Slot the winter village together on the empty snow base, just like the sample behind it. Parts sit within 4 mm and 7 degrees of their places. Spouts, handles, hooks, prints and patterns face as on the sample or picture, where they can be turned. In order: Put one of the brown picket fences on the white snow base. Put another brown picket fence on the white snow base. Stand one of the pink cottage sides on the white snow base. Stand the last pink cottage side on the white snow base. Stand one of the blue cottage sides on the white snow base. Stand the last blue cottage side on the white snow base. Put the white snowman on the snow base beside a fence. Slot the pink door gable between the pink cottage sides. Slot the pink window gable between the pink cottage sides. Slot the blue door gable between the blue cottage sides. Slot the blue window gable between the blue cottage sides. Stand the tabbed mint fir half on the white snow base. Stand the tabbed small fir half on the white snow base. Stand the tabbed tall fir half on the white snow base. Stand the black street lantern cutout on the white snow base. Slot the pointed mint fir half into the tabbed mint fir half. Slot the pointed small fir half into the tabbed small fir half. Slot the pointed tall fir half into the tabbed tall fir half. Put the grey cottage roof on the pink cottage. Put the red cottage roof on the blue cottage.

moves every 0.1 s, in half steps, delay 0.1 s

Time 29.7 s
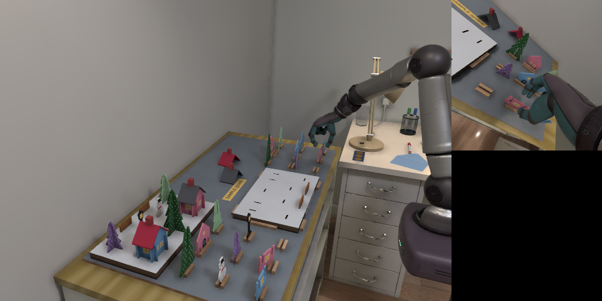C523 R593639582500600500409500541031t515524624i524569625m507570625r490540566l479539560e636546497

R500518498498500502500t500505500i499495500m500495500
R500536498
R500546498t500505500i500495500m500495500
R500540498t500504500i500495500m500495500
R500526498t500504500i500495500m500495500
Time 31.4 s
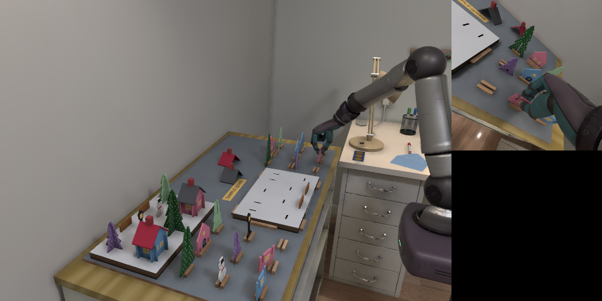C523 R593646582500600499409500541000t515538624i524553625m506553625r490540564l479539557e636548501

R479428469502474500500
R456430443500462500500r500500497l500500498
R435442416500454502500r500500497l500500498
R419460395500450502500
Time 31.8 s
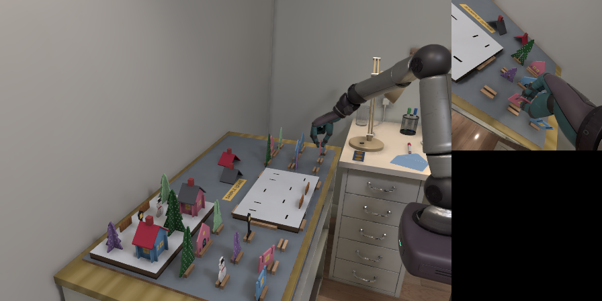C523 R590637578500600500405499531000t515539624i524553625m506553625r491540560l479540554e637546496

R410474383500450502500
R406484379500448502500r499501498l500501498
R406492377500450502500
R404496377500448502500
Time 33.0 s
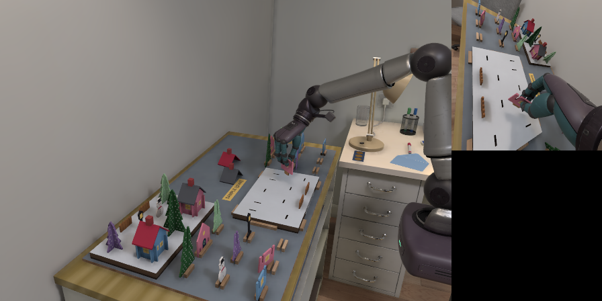C523 R547632524497600498412497452000t515539624i524553625m506553625r490542556l478542551e631545489

R406506379500448502500
R406510379498450502500
R408514381498450502500
R415516391498450502500
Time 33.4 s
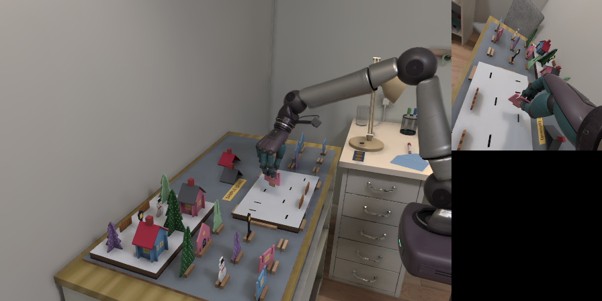C523 R532633505497600497429496430000t515539624i524553625m506553625r490542556l478542551e622548491

R427520406498450502500
R446526428498456502500
R463530453498462502500
R481524475498476502500
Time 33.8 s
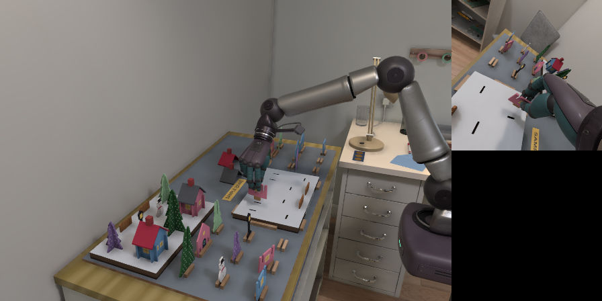C523 R519636489498600495449495414000t515539624i524553625m506553625r490542556l478542551e610554494

R492514488498486502500
hold
hold
hold
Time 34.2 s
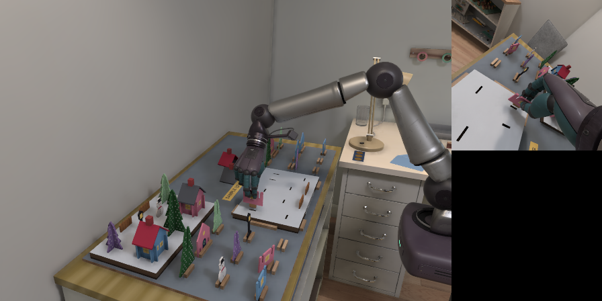C523 R517639486498600494459494409000t515539624i524553625m506553625r490542556l478542551e606557496

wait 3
R504498502
hold
hold
R504502504500498500500t501515494i498491496r500501500
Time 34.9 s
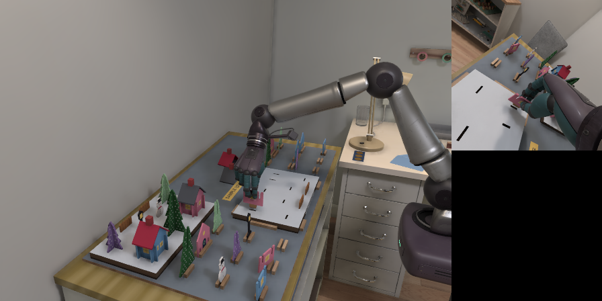C523 R517639486498600494459494409000t515539624i524553625m506553625r490542556l478542551e606557496

R502508506502498500500
R502512506
R502512504
R502514500
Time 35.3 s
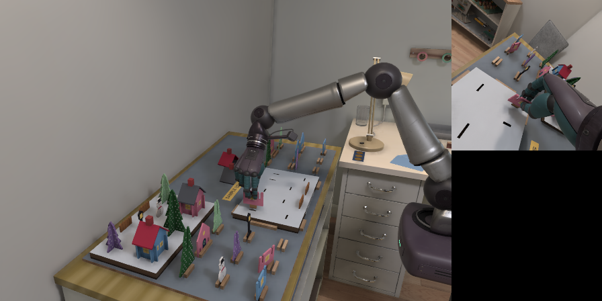C523 R517641487498600495460494409000t515538624i524552625m506553625r490543556l478542551e605558497

R502514500
hold
R502506500
hold
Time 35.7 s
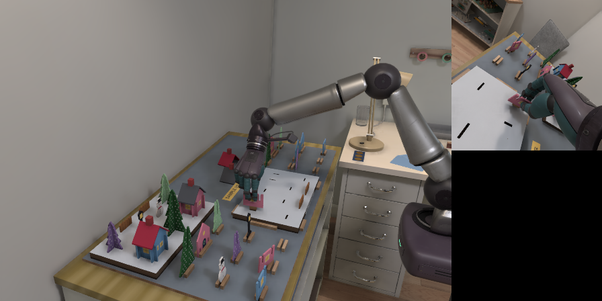C523 R517642487498600495460495408000t515538624i524552625m506553625r490543556l478542551e605558497

hold
R502494502
R502486502
R502484502
hold
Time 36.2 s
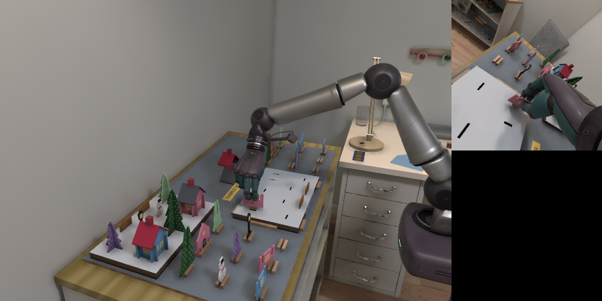C523 R517642487498600495460495408000t515538624i524552625m506553625r490543556l478542551e605558497

hold
hold
hold
R502500498500506502500
R502502496500510504500
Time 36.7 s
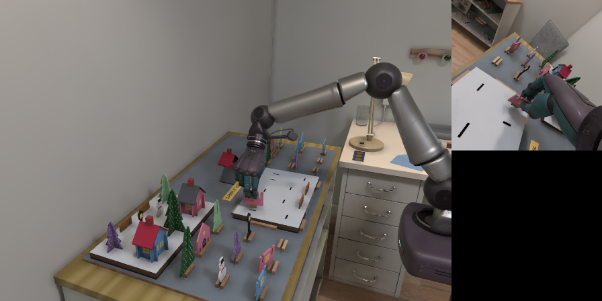C523 R517640487498600495460495408000t515538624i524552625m506553625r490543556l478542551e605558497

R502506496500510504500
R502508498
R500512498
R500514500
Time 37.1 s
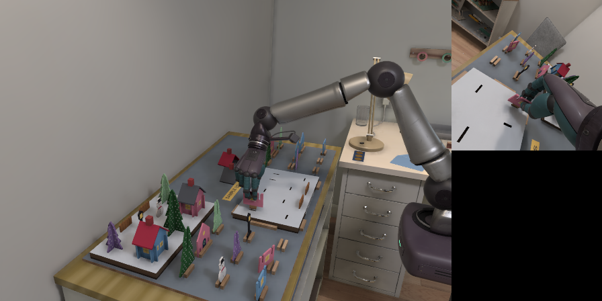C523 R517641487496600495456494410000t515538624i524552625m506553625r490543556l478542551e607557496

hold
R502506500
hold
hold
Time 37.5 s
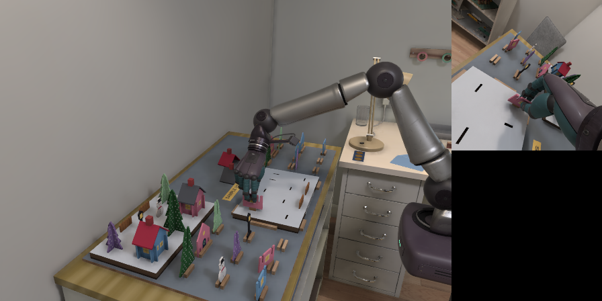C523 R517643487496600495456494411000t515538624i524552625m506553625r490543556l478542551e606557497

Rt503516494i497492497m499491495
hold
R502502500
R502508500
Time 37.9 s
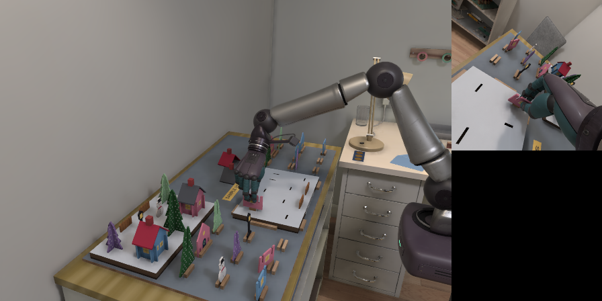C523 R517643487496600495456494411000t515538624i524552625m506552625r490543556l478542551e606557497

R502514500
R502522500
R504524500
R504520500
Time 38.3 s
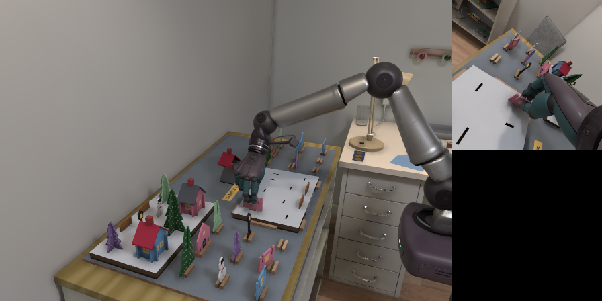C523 R517644486496600495456494411000t515538624i523552625m505552625r490543556l478542551e606558497

hold
hold
hold
R502506502t502512496i499494497m500494497
R502502502t501504499i500498499m500498499
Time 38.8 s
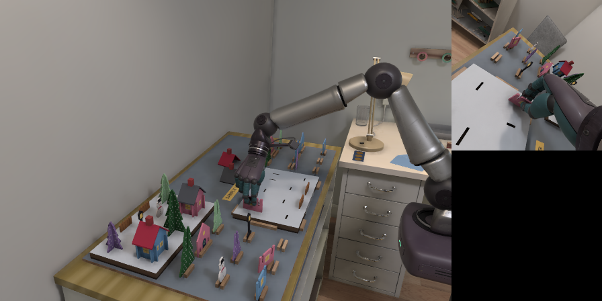C523 R517646486495600495456494411000t515538624i523552625m505552624r490543556l478542551e605558497

R502500502t500499500i500501500m500501500
R504496500t500497500i500503500m500503500
R504480500t500495500i500505500m500505500
R504462500500502502500t500485500i500517500m500516500r500499502l500499504
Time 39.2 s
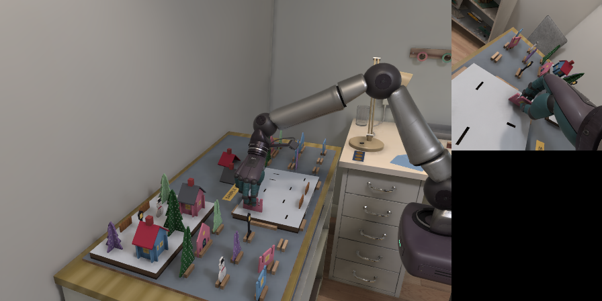C523 R517646487496600495456494411004t515536624i524554625m505554625r490543556l478542551e605558497

R502438498500512502500t500488500r500498506l500499503
R502424496500524500500t500493500i500510500r500499504l501498506
R502414488500538498500l500500503
R505412480500546498500m501501500r500500502l500500503
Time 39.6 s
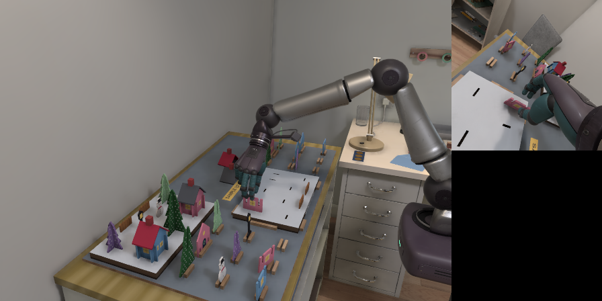C523 R517637486495600496449494414031t515524624i524569625m505569625r490541561l479540556e609555495

R505414466500550498500l500500502
R505418454500552500500
R506428442500554500500r500500502
R506438430502554500500l500500501
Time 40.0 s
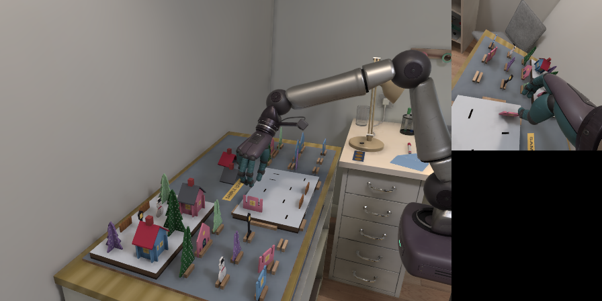C523 R517624481495600497429495430031t515524624i524569625m506570625r490541563l478540558e617548487

R506452422502554498500r500500502
R507462416500552498500
R507472412500552498500r500499501l501499501
R507480410500554500500r500499501
